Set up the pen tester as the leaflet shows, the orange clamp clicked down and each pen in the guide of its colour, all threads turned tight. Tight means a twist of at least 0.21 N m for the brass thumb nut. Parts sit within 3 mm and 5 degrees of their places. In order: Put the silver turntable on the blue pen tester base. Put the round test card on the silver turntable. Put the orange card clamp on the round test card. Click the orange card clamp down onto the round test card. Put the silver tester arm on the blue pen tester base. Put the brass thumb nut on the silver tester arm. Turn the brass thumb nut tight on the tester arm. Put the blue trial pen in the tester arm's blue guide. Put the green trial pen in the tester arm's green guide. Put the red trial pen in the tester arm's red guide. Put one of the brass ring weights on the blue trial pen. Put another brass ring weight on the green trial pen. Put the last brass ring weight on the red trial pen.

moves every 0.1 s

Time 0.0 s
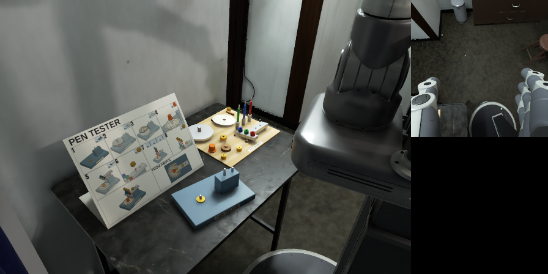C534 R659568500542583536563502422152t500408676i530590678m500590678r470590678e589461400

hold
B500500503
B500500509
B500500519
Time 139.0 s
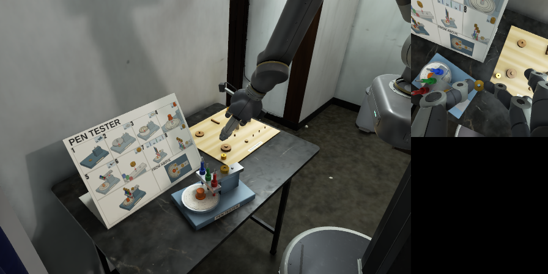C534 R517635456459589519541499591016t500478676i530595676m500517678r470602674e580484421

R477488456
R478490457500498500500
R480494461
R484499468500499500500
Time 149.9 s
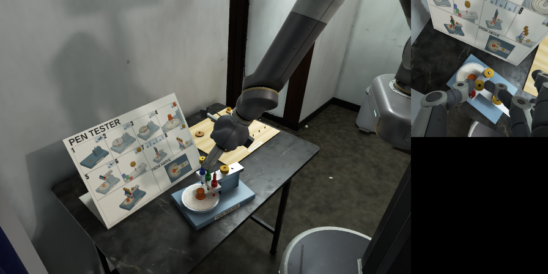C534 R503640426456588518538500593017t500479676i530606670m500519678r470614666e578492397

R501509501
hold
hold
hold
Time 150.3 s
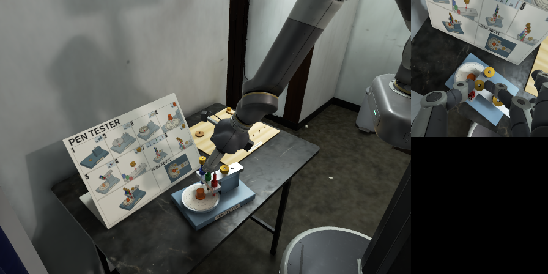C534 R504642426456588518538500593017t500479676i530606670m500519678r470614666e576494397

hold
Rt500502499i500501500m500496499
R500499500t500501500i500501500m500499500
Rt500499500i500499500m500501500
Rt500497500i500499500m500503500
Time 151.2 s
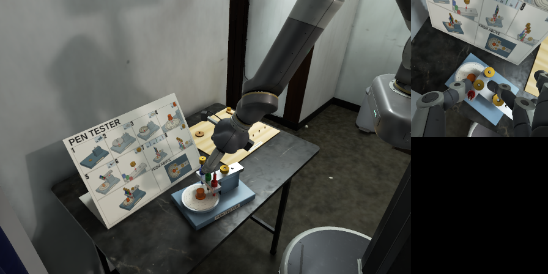C534 R504642426456588518538500593031t500472676i530612667m500526679r470615665e576494397

Ri500512491r500509493
R500496500i500509493r500509493
R500484501i500504496r500505496
R502475508500501500500m500500499r500503497
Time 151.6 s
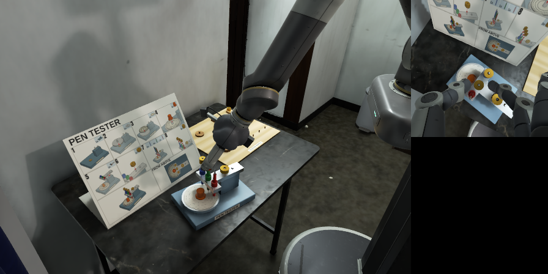C534 R503638426456588518538500593033t500471676i530619662m500527679r470623659e578491398

R505476526500504500500
R507482541500505500500
R508489549500506500500
R509494551500507499500
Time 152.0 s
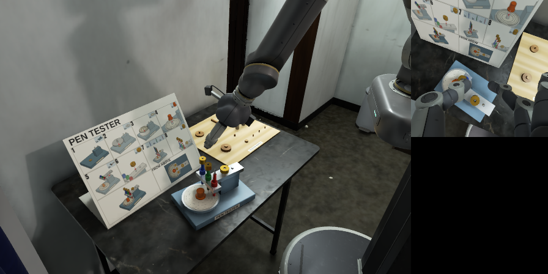C534 R507631445458588521545500589033t500471676i530619662m500527678r470624657e582485408

R509496550500508499500
R509498551500508500500
R509499552500509500500
R510499552500510500500
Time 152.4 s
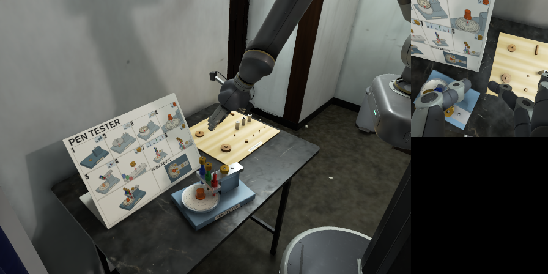C534 R511630468461588526557500582033t500471676i530619662m500527678r470624657e581483422

R509500551500510500500
R509500550500510500500
R509500551500510500500
R509500551500511500500
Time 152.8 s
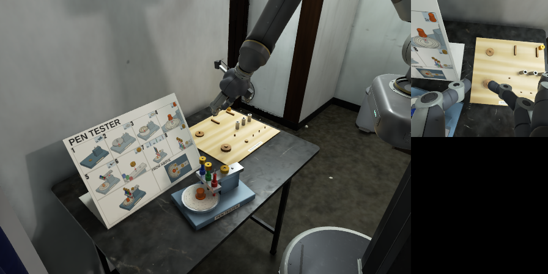C534 R516630491466588532569500572033t500471676i530619662m500527678r470624657e580484434

R509500551500511500500
R509500551500511500500
R510500551500511499500
R509500551500511499500
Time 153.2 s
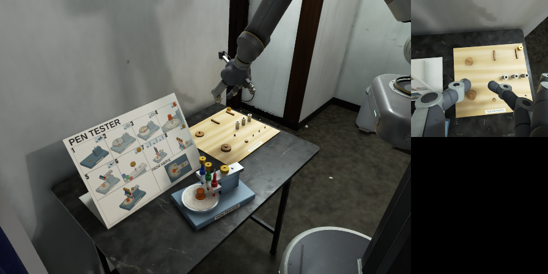C534 R520630514473589537580500560033t500471676i530619662m500527678r470624657e578487446

R508499551500511500500e499509525
R509500551501511500500e500510527
R510500551501511500500e498511525
R509501551500510500500e497513524
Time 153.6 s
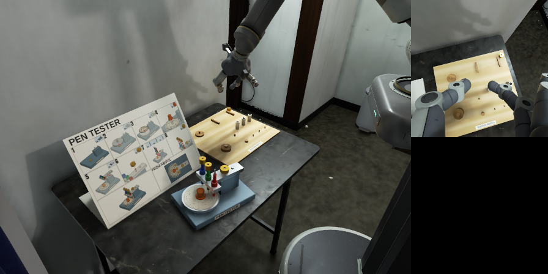C534 R524630534479589541588500547033t500471676i530619662m500527678r470624657e578492457

R508503551500510500500e497516525
R509507550500510500500
R509513549500510500500
R508520546501509500500
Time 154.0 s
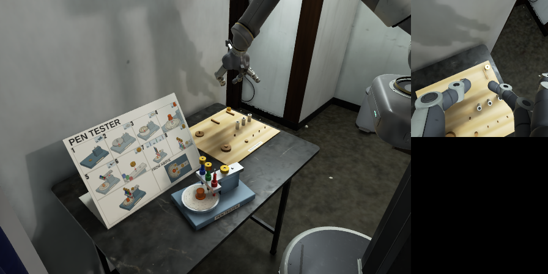C534 R529635560486589543595500531033t500471676i530619662m500527678r470624657e576501470

R507529541501508501500
R506536535501508501500
R505542527500508500500
R502546518500506500500
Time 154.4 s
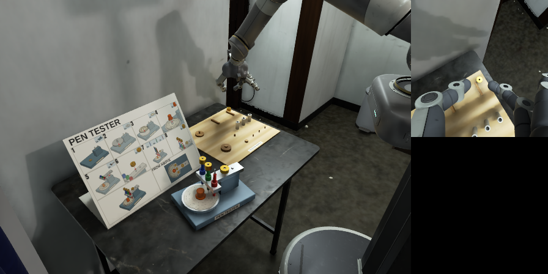C534 R531651574492590544598500519033t500471676i530619662m500527678r470624657e572518480

R501549510501505500500
R501547505501505500500
R500537501
R500525499
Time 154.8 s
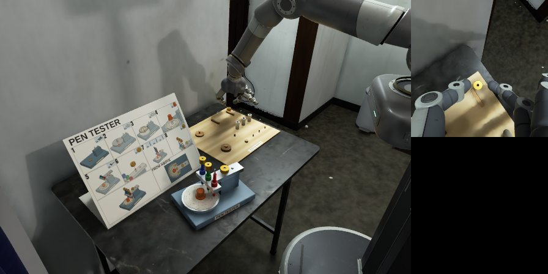C534 R532670576494590544599500513033t500471676i530619662m500527678r470624657e566536484

R500512499
hold
hold
hold
R499505499
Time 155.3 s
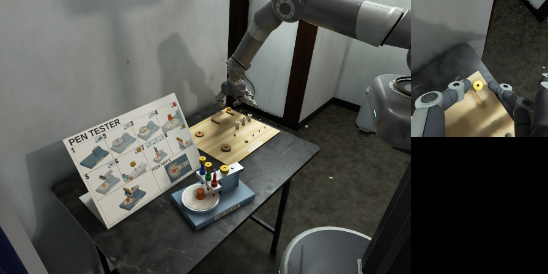C534 R532672576494589545599500514033t500471676i530619662m500527678r470624657e566538484

R499509498
R499511498
R499509499501500501500t500504500m500497500
R500506499t500505500m500496500
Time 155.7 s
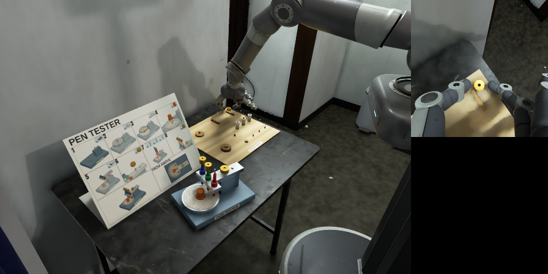C534 R531676576494589545599500514032t500471676i530619662m500527678r470624657e565542484

R500503499500500500500t500505500m500496500
R500501500t500505500m500496500
Rt500505500m500496500
Rt500505500m500496501
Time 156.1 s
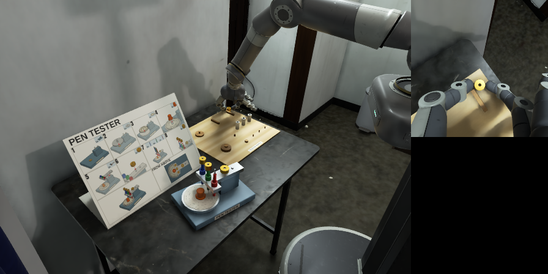C534 R531677575493589545599500514022t500476676i530619662m500522678r470624657e565542484

Rt500506500m500496501
Rt500501500m500495500
R501502500t500503499m500496498r500499501
Rt500506497i500502498m500492496r500495504
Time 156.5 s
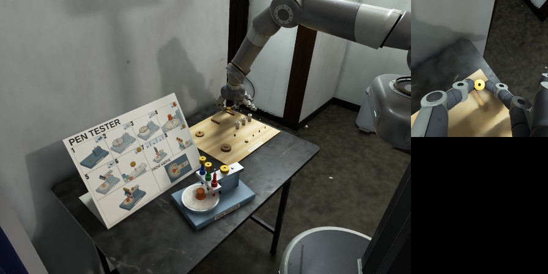C534 R531677575493589545599501514018t500478676i530619662m500520679r470624657e565542484

R501500500t500509497i500497502m500489495r500493506
R501496500i500494505r500492506
R501487500500499500500t500507498i500494504m500491497r500492506
R500476498t500504498i500497502m500495498r500492506
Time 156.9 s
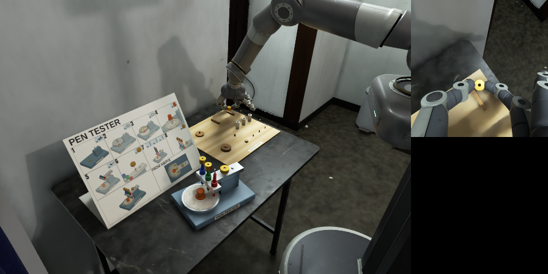C534 R531674575493589545599500514016t500479676i530612668m500519678r470616664e565540484

R499465492500497500500t500503499i500500499m500496499r500492505
R498458484500494499500t500504499i500505497m500495499r500492505
R497458474500493499500m500493498r500493504
R497464465500493500500t500506498i500504497m500491497r500493504
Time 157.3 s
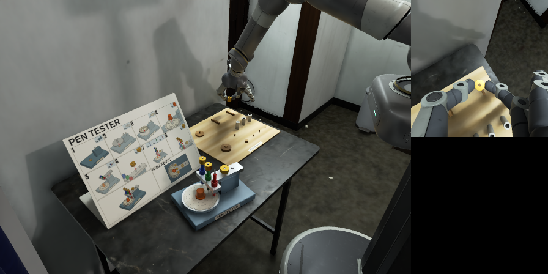C534 R530657568490589545598500522017t500479676i530609670m500520678r470607670e568523478

R496471459499492500500i500501499m500490497r500493504
R496477455499491499500t500507497m500489496r500493504
R495482453500490499500t500508497i500501499m500488496r500493503
R495486451500490500500r500495503
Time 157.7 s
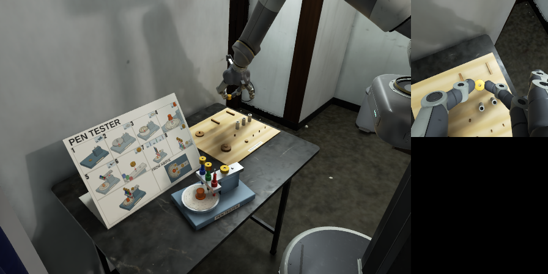C534 R528646549484589543594500535016t500480676i530605672m500519678r470599674e570507467

R495489450499489500500i500503498r500496502
R496491451499489500500
R496492451500489500500
R495492450500488499500t500506498m500490497
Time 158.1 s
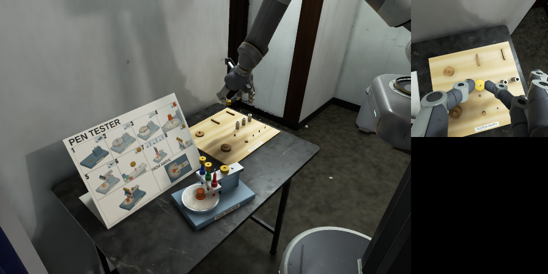C534 R526642526476589540586500551016t500480676i530605672m500519678r470595676e573497456

R495492450499488499500t500504499m500494498r500501499
R495493451499488500500i500505497m500493497r500503499
R495493450500488500500m500494498e506487475
R495493449500487500500t500505498m500492497r500503498e505488473
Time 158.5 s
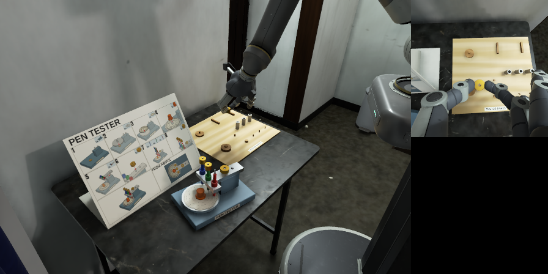C534 R524638504470589535575500566017t500479676i530608670m500519678r470598675e576490445

R495494449499487500500t500504499i500504497m500495499r500504498
R496494451499488500500i500504497m500495498r500506497
R496494451500489500500r500506497
R495494449500488500500i500501499r500505497
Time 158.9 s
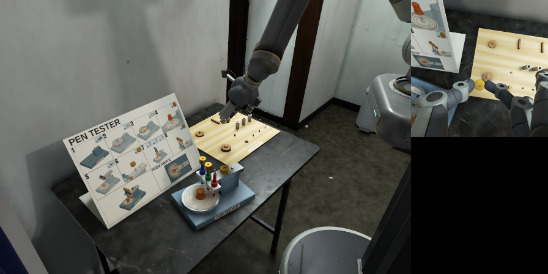C534 R521636481464589528561500579017t500479676i530612667m500519678r470603672e579485433

R494494449500488500500
R495494451499489500500
R495495451499489499500i500498501
R495495450500490500500
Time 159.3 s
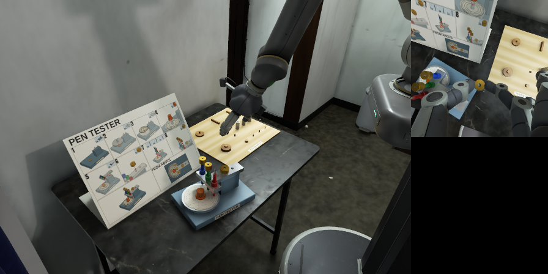C534 R519633458460589521546500589017t500479676i530611668m500520678r470606670e582482423

R495495450500490500500
R495496449500491500500i500497502r500501499
R495497450499492500500
R495498450499492500500
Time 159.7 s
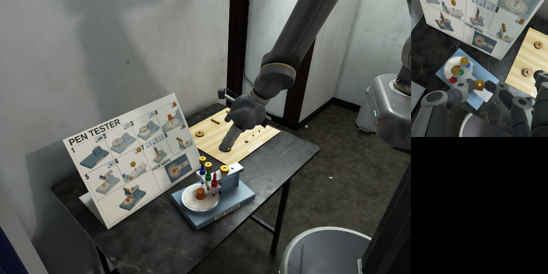C534 R516631435457589515533500594017t500479676i530608669m500520678r470606670e586481410

R495499455500493500500
R496503463500495500500
R497510476500497500500e497509480
R498514488
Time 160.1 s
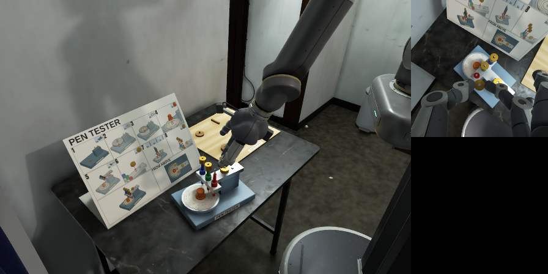C534 R514633419456589512526500597017t500479676i530607670m500520678r470607670e587483399

R500510496
R501503499
hold
hold
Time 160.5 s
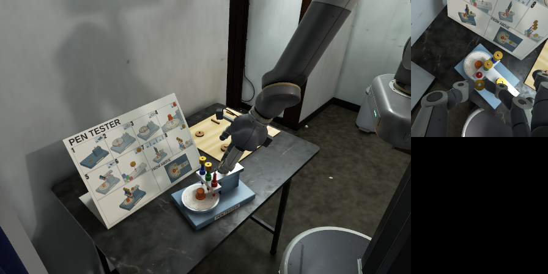C534 R514636418456589512526500597017t500479676i530607670m500520678r470607670e586485398

R494500502
R489500503500500501500
R488501503
R489503503500500501500
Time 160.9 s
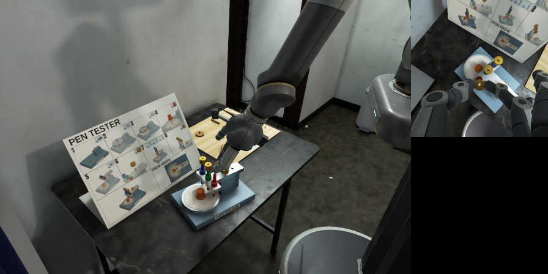C534 R510636419455589512525500597017t500479676i530607670m500520678r470607670e584486399

hold
R498502500
R500505500
R500510500
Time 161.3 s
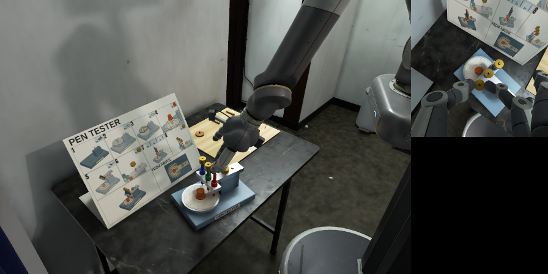C534 R509638419455588512525500597017t500479676i530607670m500520678r470607670e582488399

R499512500
R500512500
R500507500
hold
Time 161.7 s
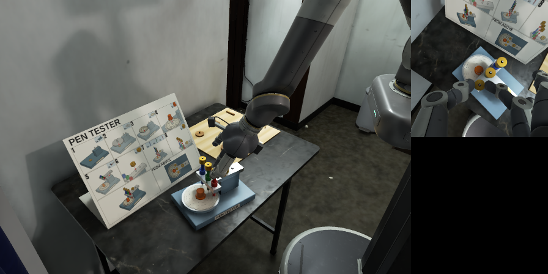C534 R508643419455588512526500597017t500479676i530607670m500520678r470607670e578491398

hold
hold
Rt500502499m500498499
R500499500t500501500m500499500
Rt500498500m500501500
